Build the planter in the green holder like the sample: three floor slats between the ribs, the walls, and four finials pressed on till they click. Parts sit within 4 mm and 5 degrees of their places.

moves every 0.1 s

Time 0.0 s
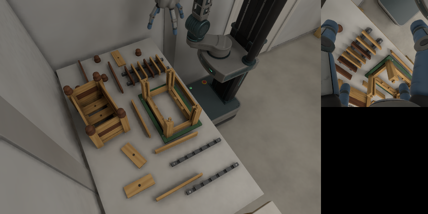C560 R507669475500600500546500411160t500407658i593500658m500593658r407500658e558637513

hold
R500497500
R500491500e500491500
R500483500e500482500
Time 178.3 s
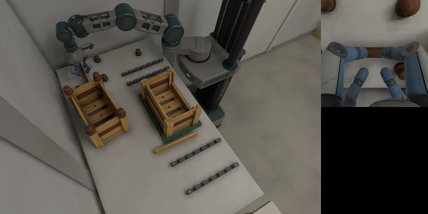C560 R388727443500600500471500404041t500470657i530500657m500530657r469500658e457657464

R498518505
R500518501
R501517500
R500514501
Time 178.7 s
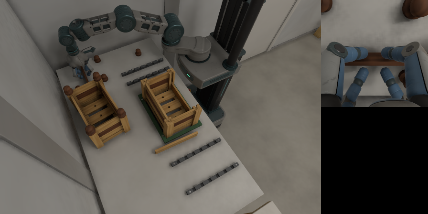C560 R388735445500600500471500404041t500470657i530500657m500530657r469500658e456659465

R500509500
hold
hold
Rt500504500i496500500m500496500r505500500
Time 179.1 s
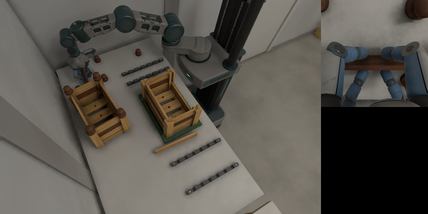C560 R388737445500600500471500404041t500470657i530500657m500530657r470500658e456660465

hold
Rt500504500m500496500r505500500
Rt500504500i496500500m500496500r505500500
Rt500504500i496500500m500496500r505500500
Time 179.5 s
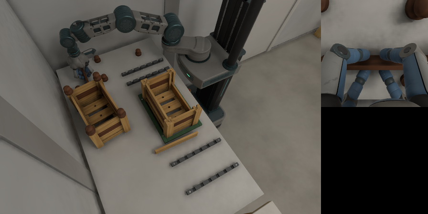C560 R388737445500600500471500404031t500476657i526500657m500525657r476500658e456660465

Rt500504500m500496500r505500500
Rt500504500i496500500m500496500r505500500
Rt500504500i496500500m500496500r505500500
Rt500504500m500496500r505500500
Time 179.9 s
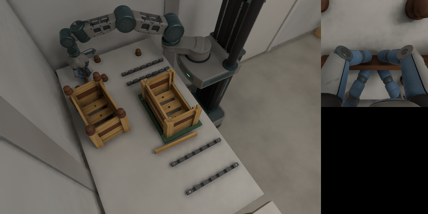C560 R388737445500600500471500404021t500480657i521500657m500521657r481500658e456660465

Rt500504500i496500500m500496500r505500499
Rt500499500i496500500m500496500r500500499
Ri496500500m500495500
Rt500506498i494500497m500493497r510500496
Rt500517492i480500489m500480488r524500487
Rt500524486i468500478m500468477r535500477
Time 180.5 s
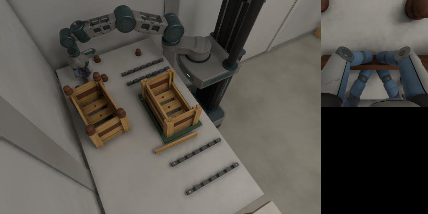C560 R388737445500600500471500404015t500483657i518500657m500516657r484500657e456660465

Rt500524485i466500476m500466476r536500475
Rm500468476r535500475
Rm500468477
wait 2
R500490500
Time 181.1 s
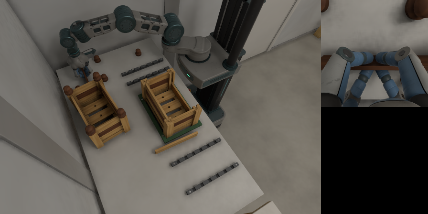C560 R388737445500600500471500404012t500484656i517500656m500515656r485500656e456660465

R501479500
R507468502
R516462505
R529458507
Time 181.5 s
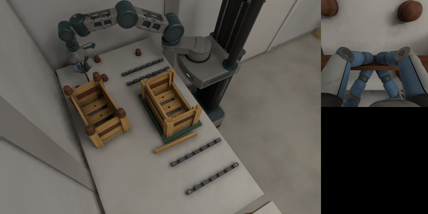C560 R391725446500600500471500404012t500484656i517500656m500515656r485500656e460653467

R542458507
R551461505i468499477r534499476
R555465502e546463520
R558470498
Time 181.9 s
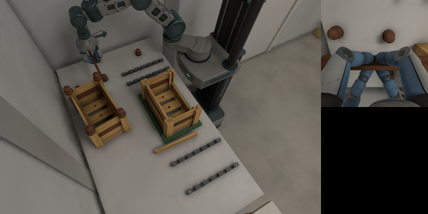C560 R410709448499600500471500404012t500484656i516500656m500515656r485500656e478634475

R559474495
R560477490i468499477r534499476
R560479486i468499477r534499476
R560481483i468499477r534499476
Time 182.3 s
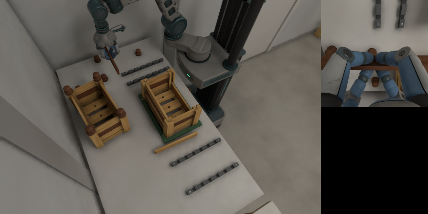C560 R436699445499600500471499404012t500484656i516500656m500515656r485500656e498623481

R560482481i468499477r534499476
R559484478i468499477r534499476
R559486476i468498477r534498476
R558488474i468498477r534498476
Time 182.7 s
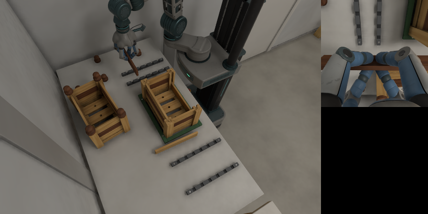C560 R461692436499600500470500404012t500484656i516500656m500515656r485500656e512619487

R557489472i468498477r534498476
R557491470i468498477m499468477r534498476
R557492469i468498477m499468477r534498476
R557493468i468498477m499468477r534498476
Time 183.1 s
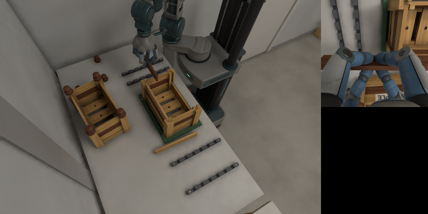C560 R485688425499600500470500404012t500484656i516500656m500515656r485500656e517619489

R556495466i468498477m499468477r534498476
R555497465i468498477m499468477r534498476
R555499464i467498477m499468477r534498476
R554502464i467498477m499468477r534498476
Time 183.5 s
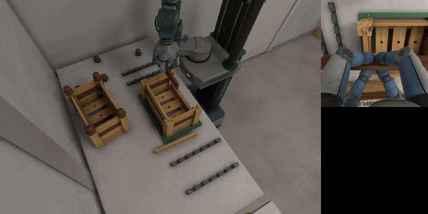C560 R508686411499600500470500404012t500484656i516500656m500515656r485500656e515619482

R551506465i467498477m499468477r534498476
R542512470i467498476m499468477r534498476
R530517478i467498476m499468477r534498476
R516519488i467498476m499468477r534498476
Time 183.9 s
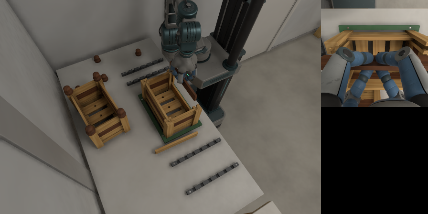C560 R525690400499600500471500404012t500484656i516500656m500515656r485500656e515619470

R506518496i467498476m499468477r534498476
R501511500i467497476m499468477r534497476
R500504500i467497476m499468477r534497476
Ri467497476m499468477r534497476
